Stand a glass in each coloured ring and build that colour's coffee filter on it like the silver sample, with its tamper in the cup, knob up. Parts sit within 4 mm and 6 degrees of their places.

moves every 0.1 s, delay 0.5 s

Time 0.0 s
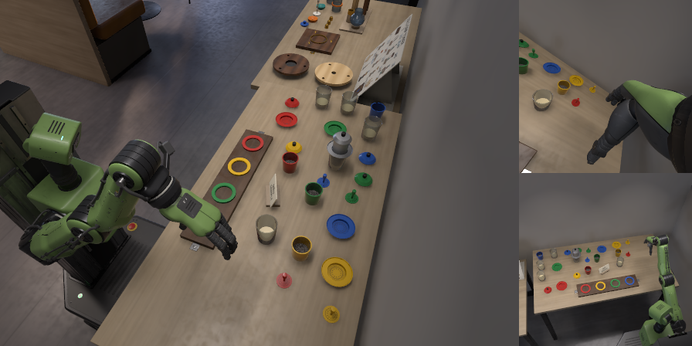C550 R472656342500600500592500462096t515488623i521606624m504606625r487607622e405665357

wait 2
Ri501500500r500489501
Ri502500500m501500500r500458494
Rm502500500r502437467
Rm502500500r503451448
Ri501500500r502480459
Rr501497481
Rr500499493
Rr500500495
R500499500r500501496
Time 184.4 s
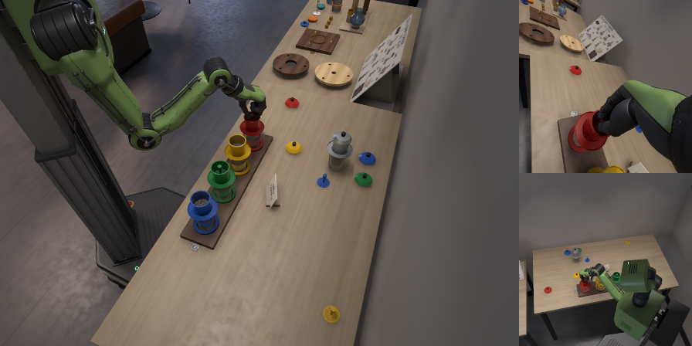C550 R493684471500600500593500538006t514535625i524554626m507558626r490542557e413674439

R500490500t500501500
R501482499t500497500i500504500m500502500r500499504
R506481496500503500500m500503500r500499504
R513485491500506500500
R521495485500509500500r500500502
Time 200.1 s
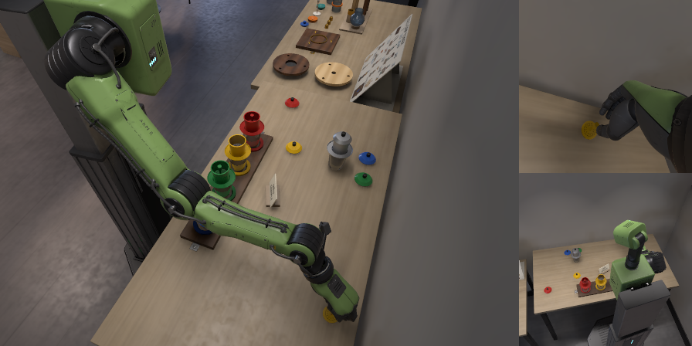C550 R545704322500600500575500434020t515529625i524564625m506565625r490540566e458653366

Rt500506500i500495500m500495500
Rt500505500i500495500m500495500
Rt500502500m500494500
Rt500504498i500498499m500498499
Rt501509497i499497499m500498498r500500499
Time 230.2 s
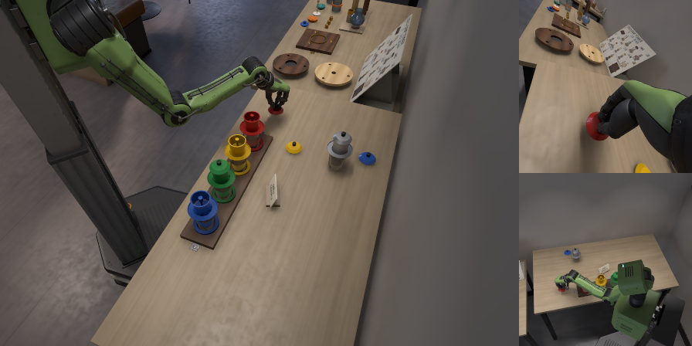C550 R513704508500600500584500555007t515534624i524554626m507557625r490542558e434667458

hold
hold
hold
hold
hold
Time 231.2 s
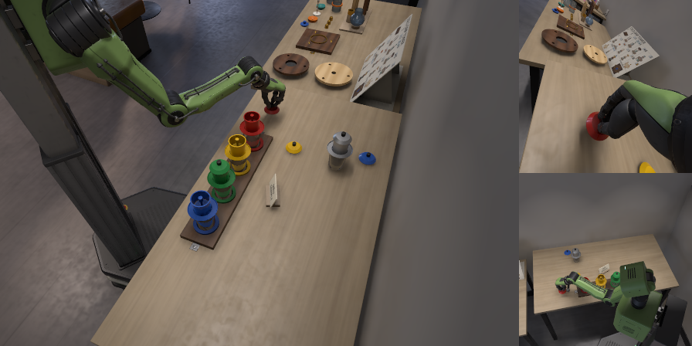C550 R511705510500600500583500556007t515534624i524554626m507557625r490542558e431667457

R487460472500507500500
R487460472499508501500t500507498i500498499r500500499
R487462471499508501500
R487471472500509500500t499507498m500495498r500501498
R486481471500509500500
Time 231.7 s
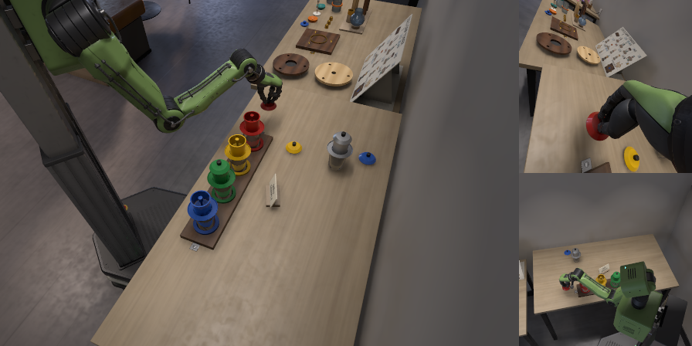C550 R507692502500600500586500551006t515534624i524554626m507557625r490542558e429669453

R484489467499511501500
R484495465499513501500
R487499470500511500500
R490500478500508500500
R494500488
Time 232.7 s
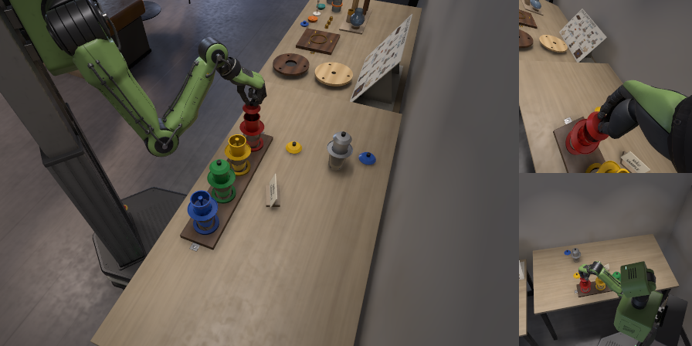C550 R493672471500600500598500520005t515536624i524554625m506557625r490543556e427672431

R500509500
R500517500
R500518500500499500500
R500513500
R500507500
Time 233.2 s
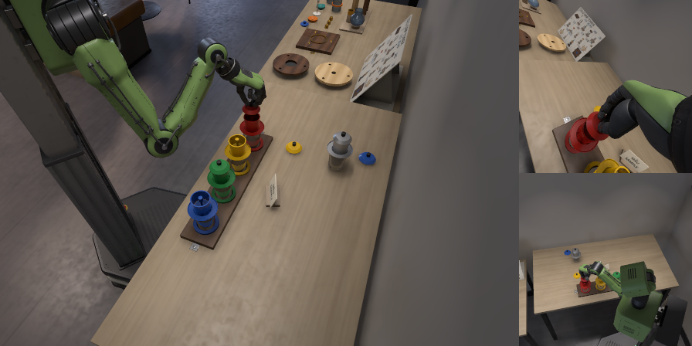C550 R493672471500600500598500519005t515536624i524554625m506557625r490543556e427672430

hold
hold
hold
Rt500503499i499499500m500497499
R500499500t499500500i500499500m500499500
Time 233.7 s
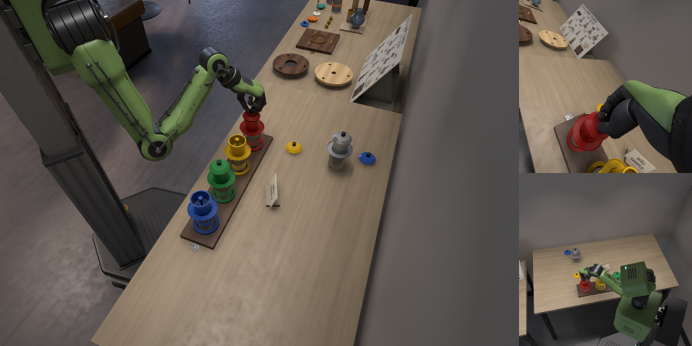C550 R493679471500600500598500521005t515536624i524554625m506557625r490543556e423673427

Rt500498500i500501500m500501500
R500498501t500497500i500503500m500503500
R500490500500501500500t500497500i500505500m500504500
R501482500t500494500i500510500m500507500r500499502
R506480500500503500500t500496500r500498506
R512484499500504500500r500497507
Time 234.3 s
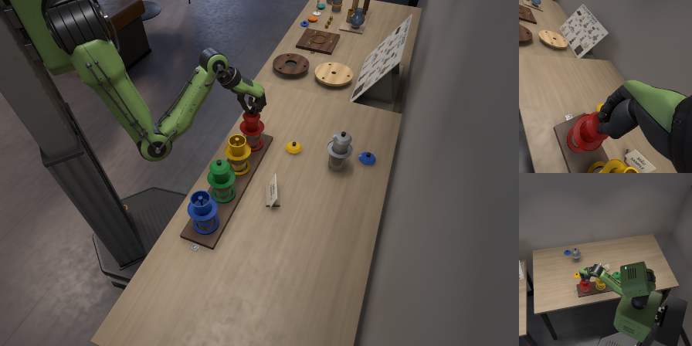C550 R493679471500600500598500520007t515534624i524554625m506558626r490543556e423673427

R521493499500505500500r500499506
R527503498500505500500r500500504
R530511497500505500500
R529516497500505500500
R525517498
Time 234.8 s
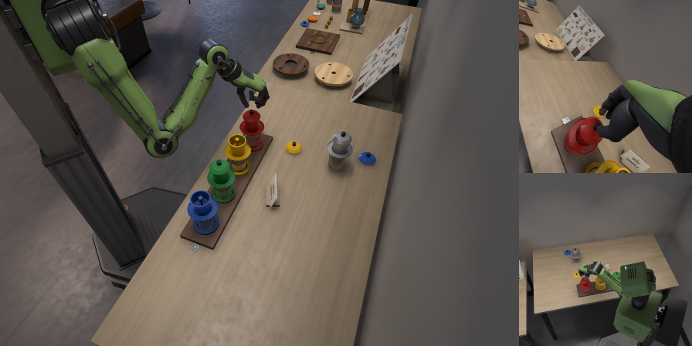C550 R495672471500600500598500517022t515528624i524564625m506565626r490541560e427672429

R522519498500502499500
R524525497500502499500r500500501
R526531497500502500500
R525532497
R521531498
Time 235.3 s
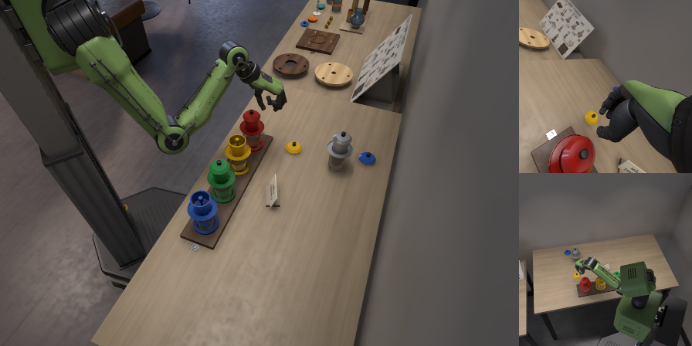C550 R509676470499600500600501509023t515528624i524565625m506566626r490541565e436668430

R520533498
R519536498
R516531498
R512522499
R506511499
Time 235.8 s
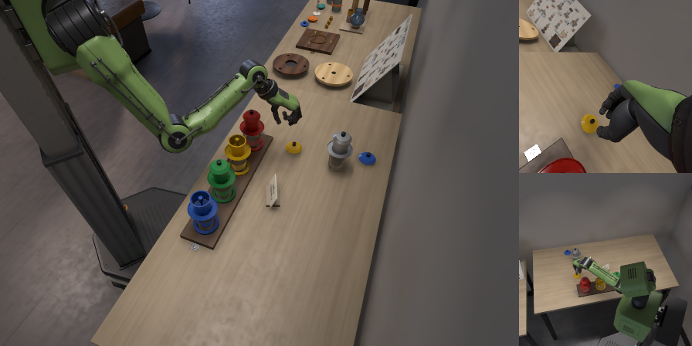C550 R522691469499600500600501506023t515528624i524565625m506566626r490541566e439667430

hold
R500500499500500499500
R500499500
R500501500
R500506500500499500500
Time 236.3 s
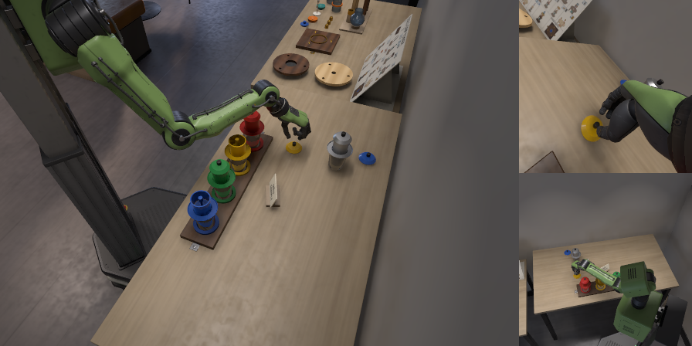C550 R530706468499600500600501506023t515528624i524565625m506566626r490541566e441666432

R500512500
R499514500500499500500
R499514500500499500500t500503501i500496500m500495500
R500511500500499500500i500495500m500494500
R500507500t500504500i499495500m500494500
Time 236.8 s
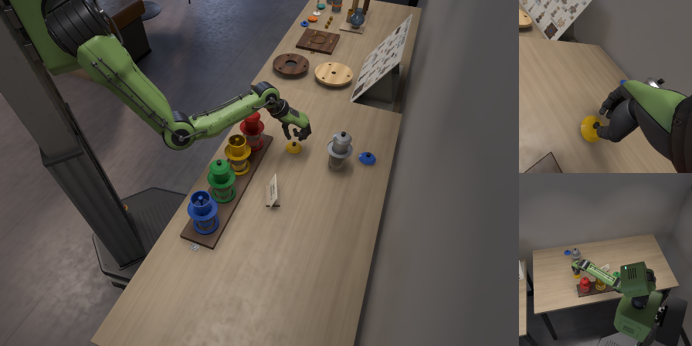C550 R530707468500600500600500506023t515528624i524565625m506566626r490541566e441666432

R500503500t500506500i499495500m500494500
Rt500506500i500495500m500494500
Rt500505500i500495500m500494500
R500500500t500502499i500498500m500498499
Rt501506498i499498499m500498498r500500499
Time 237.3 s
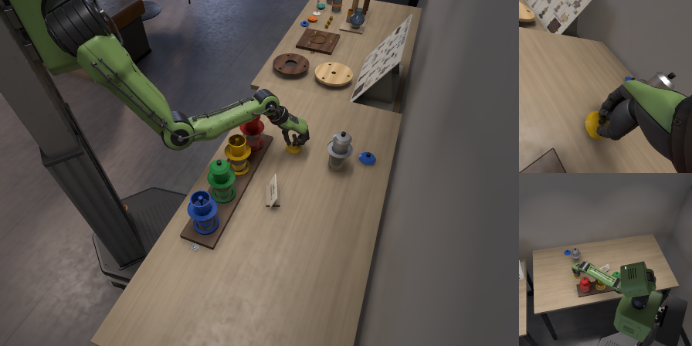C550 R530714468500600500600500508016t515530625i524561625m506561626r490541566e440666432

Rt501511496i499497498m500496497r500500497
Rt501510497
Ri499495498r500500497
R500498500r500500497
R500490500r500500497
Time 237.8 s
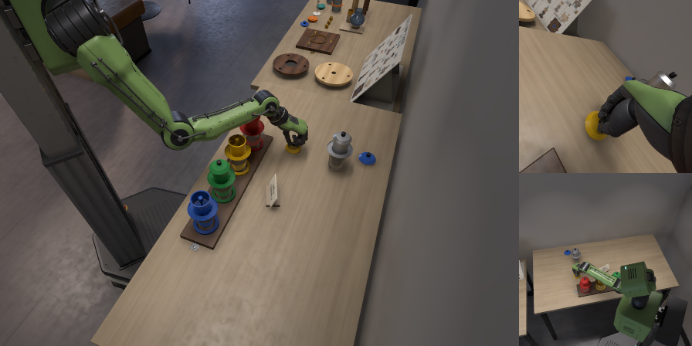C550 R530714468500600500600500508007t515534625i524557626m506556626r490541566e440666432

R500479500500501500500
R500466501500503500500r500501497
R500456501500504500500
R500452500500504500500
R500454500500504500500r500501498
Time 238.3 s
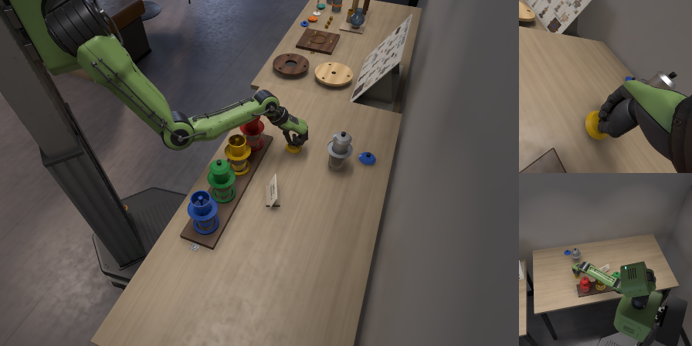C550 R530714468500600500600500508006t515536624i524557625m506556625r490541561e440666432

R500464500
R500475501
R500487500500501501500
hold
R500500500
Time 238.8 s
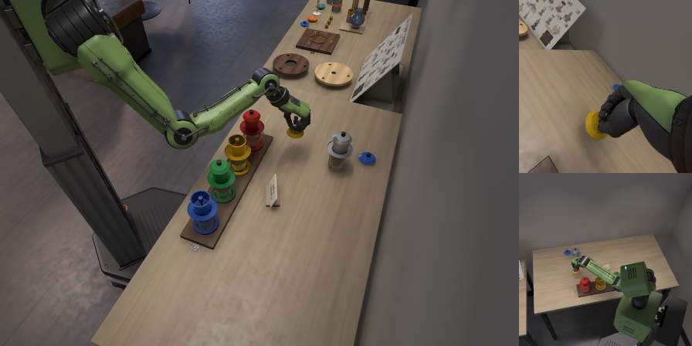C550 R530693468500600500600500502006t515536624i524557625m506556625r490542558e443664431

hold
B499500499
B491500496
B477500488
B461501475
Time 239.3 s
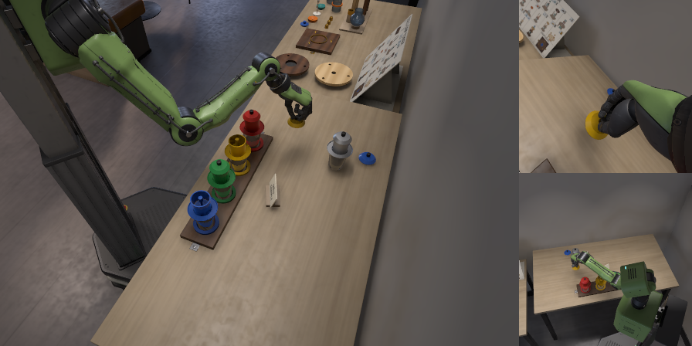C550 R530684468500600500600500500006t515536624i524557625m506556625r490543557e447662432

R495497496500500499500 B451502463
B449503462
R499499499 B454503465
B465503473
B481503484
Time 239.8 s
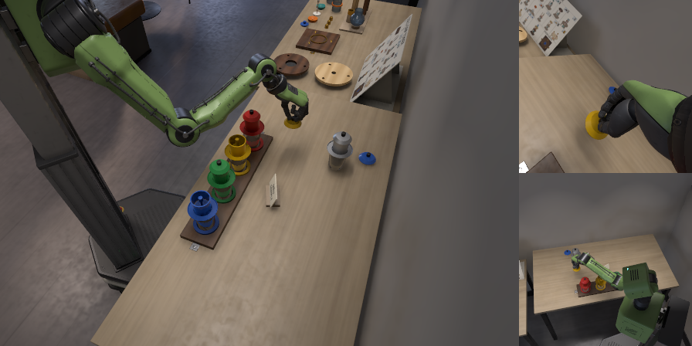C550 R526685466499600500600501500006t515536624i524557625m506556625r490543557e443662431

R503502503
hold
hold
hold
hold
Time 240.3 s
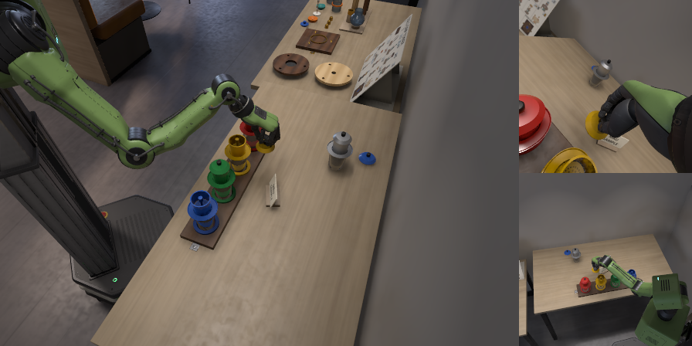C550 R503683438500600500600500491006t515536624i524557625m506556625r490543556e418662411

hold
hold
hold
hold
R499498500 B500500500
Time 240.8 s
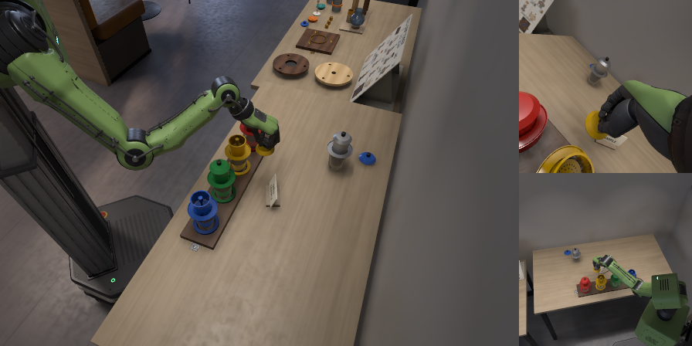C550 R504684437500600500600500490006t515536624i524557625m506556625r490543556e417662410

R497491500
R495483501
R492476503500501500500
R487474504
R481480505500499500500
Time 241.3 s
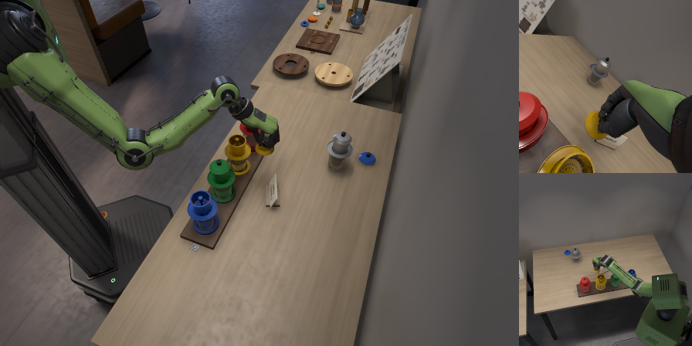C550 R504684438500600500600500490006t515536624i524557625m506556625r490543556e417662410

R475490505500497500500
R468497507500496500500
R465499508500495501500
R470499507500495501500
R479500505500496500500
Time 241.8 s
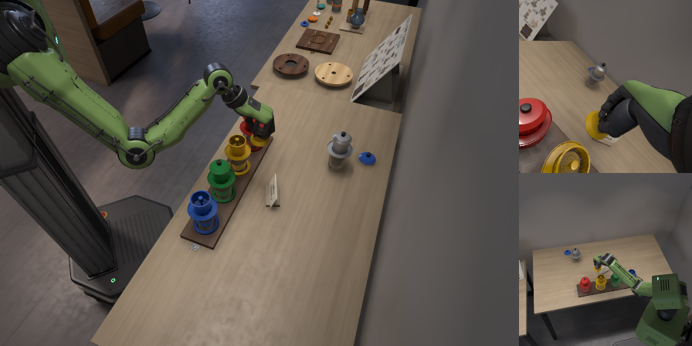C550 R499673439500600500599500490006t515536624i524557625m506556625r490543556e418662410

R489501503
hold
hold
hold
R501508501500499501500
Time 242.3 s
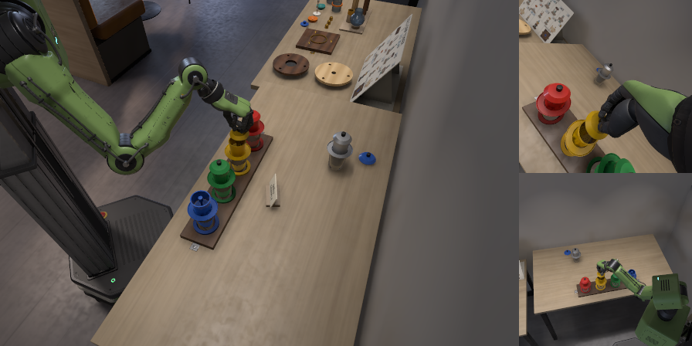C550 R483672442500600500600500497006t515536624i524557625m506556625r490543556e409666410

R501516501
R500517500500498500500
R500513500t499508498m500496499r500501499
R500507500
hold
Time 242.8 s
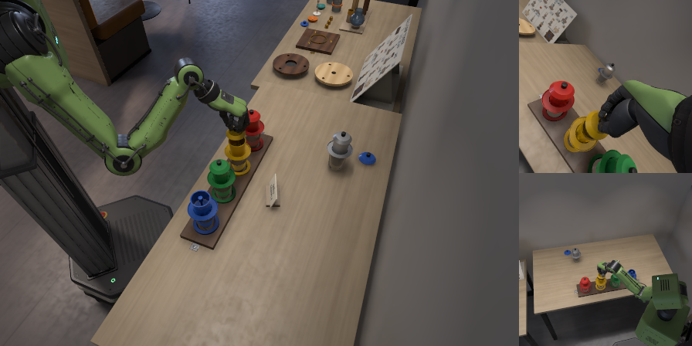C550 R481672442500600500600500499006t515536624i524557625m506556625r490543556e407667409

hold
Rt500507498i500497499m500497498
R500499500t500502500i500499500m500499500
Rt500499500i500501500m500501500
R500498500t500498500i499502500m500502500
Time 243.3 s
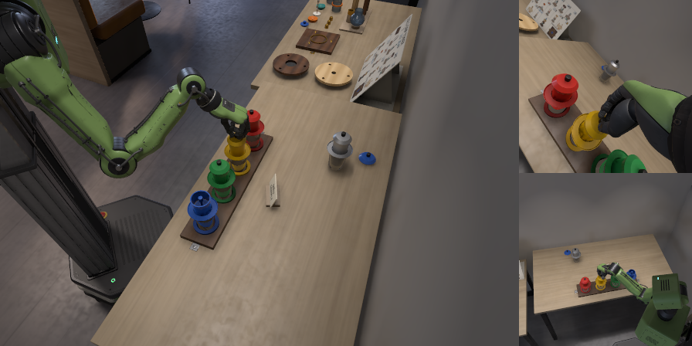C550 R482679442500600500600500501006t514536624i524557625m507556626r490544556e404669409

R500492500500501500500t500497500i500504500m500503500
R500485499t500496500i500504500m500504500
R502482496500503500500t500494500i500506500m500508500r500498504
R506484492500506500500m500507499r500497506
R511494484500509500500t501498499i500503500r500497507
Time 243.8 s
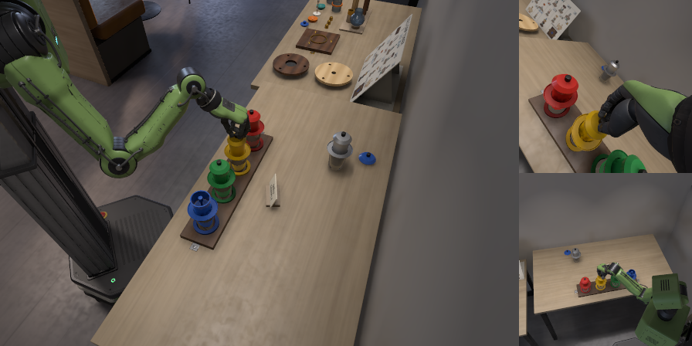C550 R482679442500600500600500501008t514534625i524558625m507557626r490544556e404669409

R515504477500512500500t501500500r500499506
R518510471500514500500r500500504
R520512468500515500500
R520513468500515500500r500500501
R520512469500513500500
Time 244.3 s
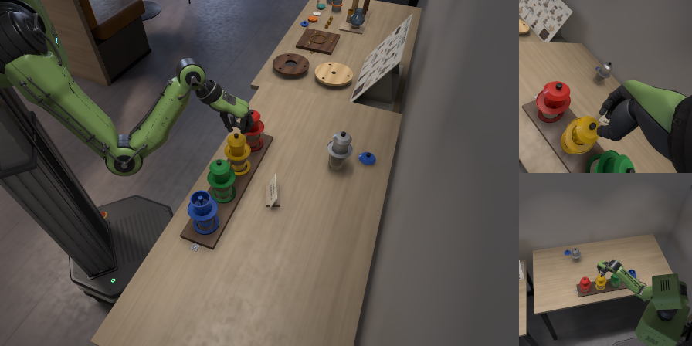C550 R483671440500600500600500494023t514528625i524565625m507565625r490541560e408667409

R516510475500510500500
R510507482500507500500m500499500
R505503490500504500500
hold
hold
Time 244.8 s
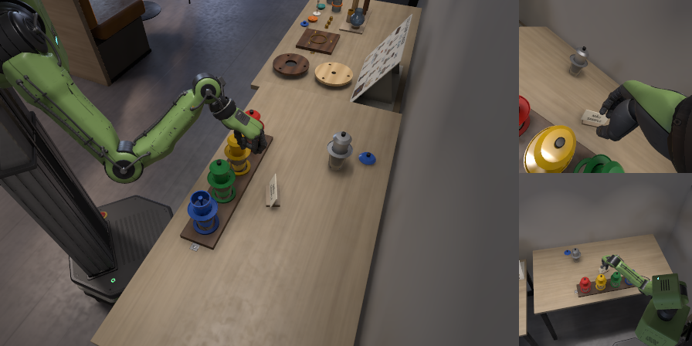C550 R494677424500600500595500468023t515528625i524565625m507566625r490540566e413663399

hold
B503500501
B510500502
B521500504
R502501502500500500500 B532500506
R503502502 B542500507
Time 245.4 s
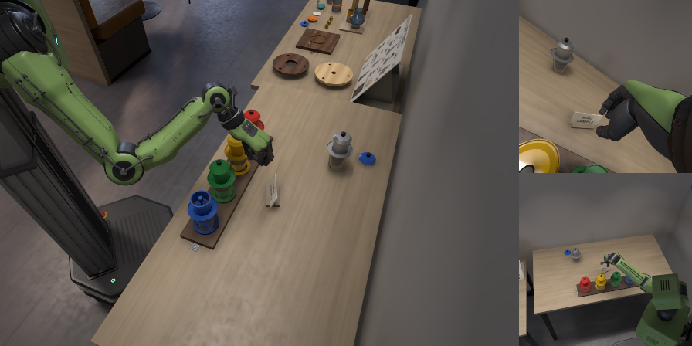C550 R498680418500600500591500459023t515528625i524565625m507566625r490540566e415660396

B550500509
B557500511
B563501513
B566501515
B567501514
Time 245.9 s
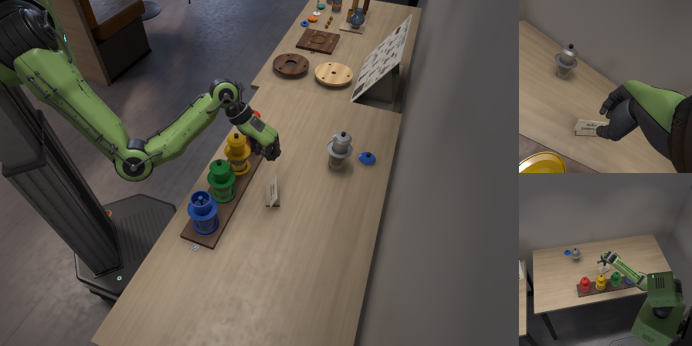C550 R505679423500600500592500461023t515528625i524565625m507565625r490540566e423660400

B566501513
B564501513
B560501513
B554500511
B546500509
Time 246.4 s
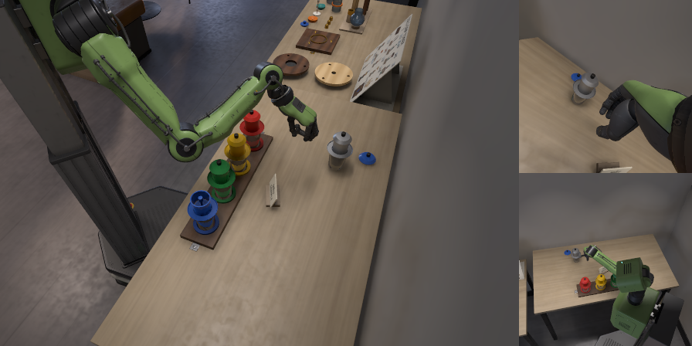C550 R535680445500600500594500465023t515528625i524565625m507566625r490540566e453661417

B537500509
B527500508
B516500504
hold
hold
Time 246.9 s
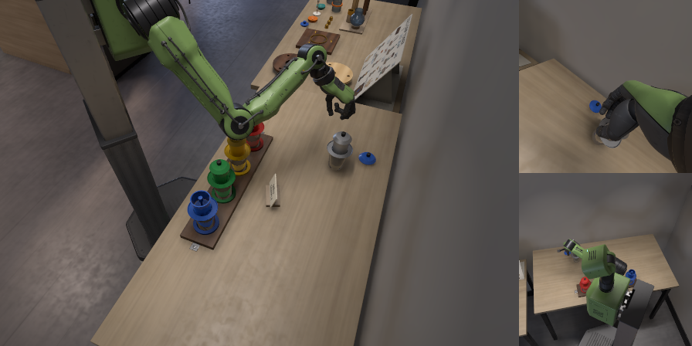C550 R565680469500600500595500470023t515528625i524565625m507566625r490540566e485660437

R502505493500502500500 B500500500
R508513488500504500500
R516523481500506500500
R520530475500508500500
R520532470500508500500
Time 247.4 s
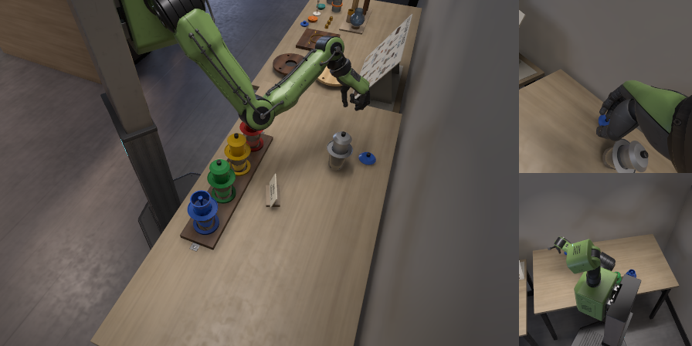C550 R577680478500600500596500471023t515528625i524565625m507566625r490540566e497660445

R520532470500508499500
R520531471500507499500
R520529472500505500500
R516523478500503500500
R510515485500502499500
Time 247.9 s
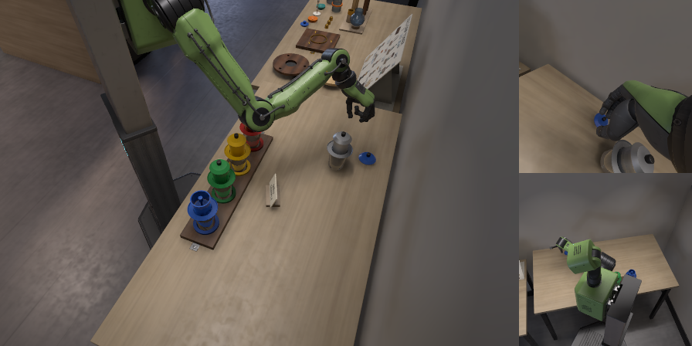C550 R582689470499600500593501463023t515528625i524565625m507565625r490540566e497659442

R504507492
hold
hold
hold
R501505501500498500500
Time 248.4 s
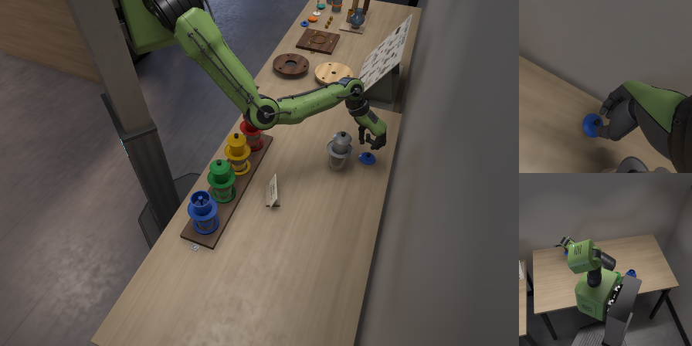C550 R593705456499600500588501453023t515528625i524565625m507565625r490540566e501656441

R502511502500496500500
R502514502500496500500
R501513501500497500500t500506499i500496500m500496500
R500511501500497500500i500495500m500495500
R499507500t500506500i500495500m500495500
